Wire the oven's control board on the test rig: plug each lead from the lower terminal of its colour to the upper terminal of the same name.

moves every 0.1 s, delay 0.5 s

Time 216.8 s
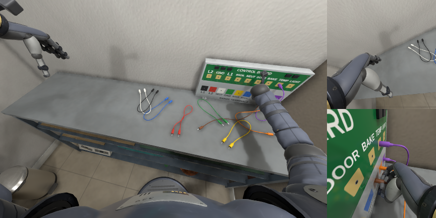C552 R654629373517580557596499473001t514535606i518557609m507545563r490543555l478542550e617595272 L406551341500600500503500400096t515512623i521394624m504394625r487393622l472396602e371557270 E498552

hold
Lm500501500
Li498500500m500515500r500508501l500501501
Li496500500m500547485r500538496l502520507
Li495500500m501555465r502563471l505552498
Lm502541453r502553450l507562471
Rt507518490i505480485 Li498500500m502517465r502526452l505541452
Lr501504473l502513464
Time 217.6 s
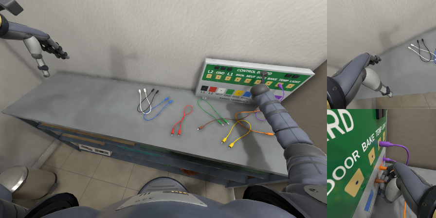C552 R654629373517580557596499472001t514535606i518557609m507545563r490543555l478542550e617595272 L406551341500600500503500400096t515512623i521394624m504394625r487393622l472396602e370557270 E498552

Lm501501495l500500483
hold
Rt507516492i504482487 Lm500500499r500500499l500499497
Rt507514493i504484488 Ll501500498
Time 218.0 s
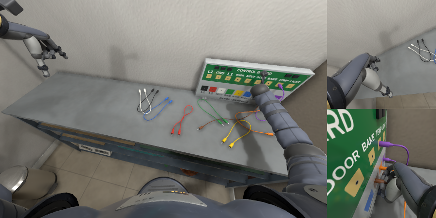C552 R654629373517580557596499472001t514535606i518557609m507545563r490543555l478542550e617595272 L406551341500600500503500400072t515512623i516396624m505454584r489459583l478458589e370557270 E498552

Rt507513494i504485490 Ll501499499
Rt506512495i503486491
R499500506t505511495
R498500503t504511496i503487492
R498500502t502505498i501493496
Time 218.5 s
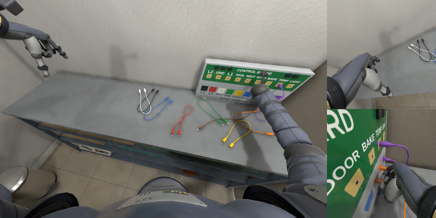C552 R654629373517580557596499472001t514535606i518557609m507545563r490543555l478542550e617595272 L406551341500600500503500400072t515512623i515394624m507456575r490460567l478461561e370557270 E498552

Rt499500500i500499500
Rt500498500i500501500
Rt500497500i500503500
R499502501t500495500i500503499 L500500501
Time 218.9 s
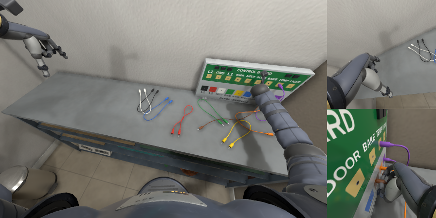C552 R654629373517580558596499473002t517534606i518557609m507545563r490543555l478542550e617595272 L406551341500600500503500400072t515512623i515394624m506456574r490460566l479461560e370557270 E498552

Rt500495500i499506499m500499503r500499502l500499501
R500502499t500498500i499505499m500499507r500498506l500499503
Rm500498507l501498506
R499497495t501498500i500503499m500499507r501497506l500499504 L506502501t500492502i500508502
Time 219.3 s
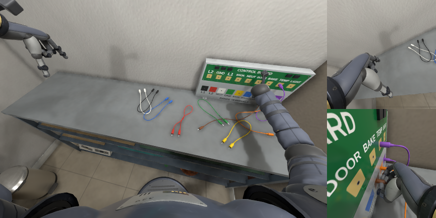C552 R654629373517580558596500473003t517534606i518559610m507545563r490543555l478542550e617595271 L406551341500600500503500400072t515512623i515394624m506456574r490460566l479461560e370557269 E498552

R497490488i500501499r500499508 L515506503t500488501i500511501
R494485480500499500500t500498500i500501500m500500503r500500507l500500502 L525513506500497499500t500489501i500512501
R490483471500497501500r500501502 L533521507500493496500t500490499i500511494
R484484464499495500500 L539527508501489494500t500491493i500512487
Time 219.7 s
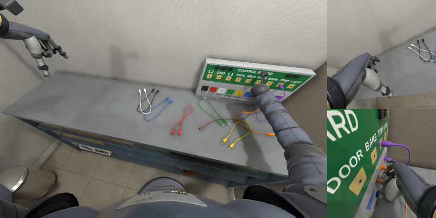C552 R654629373516580558596500473010t517529606i517565608m507544566r490542558l478541552e617595271 L406551341500600500503500400072t515512623i515394624m506456574r490460566l479461560e371557269 E498552

R479487461499493500500l501500502e524482459 L539529508501486493500t500488486i501513483
R477491459499492501500 L540530508502485492500t501489484i501510488
R476495458499493501500 L540531509502485492500t501489488i501510495
R475499458498493500500l500499501 L541532509502485492500t501488494i501510499
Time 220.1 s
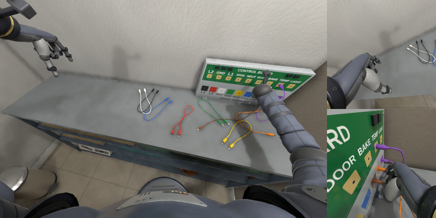C552 R653626369517580558596499473012t517528606i517567607m507543573r490539566l478540556e620594266 L410553341500600500503500400057t515503625i516404625m506456574r490460566l479461560e372558272 E498552

R474501459498493500500 L541532509503485493500i501505500
R473503460498492500500 L540533509503486493500t500497500i500504500
R472506460499492501500 L540533509504486493500
R473508461499493501500 L540533509504485493500t500501500
